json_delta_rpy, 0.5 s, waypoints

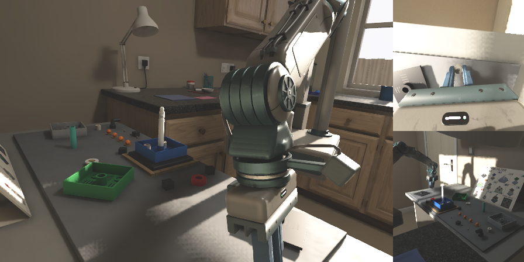R 684 204 46, 2 22 -97, 100 -7 0, 19. Camera 965 258 295, -81 -53 -26, -56 83 7

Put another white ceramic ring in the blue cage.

{"arm": {"position": {"x": -80.1, "y": -155.7, "z": 38.8}, "rotation": {"roll": -0.3, "pitch": 0.1, "yaw": 30.6}, "grip": 0.13}}
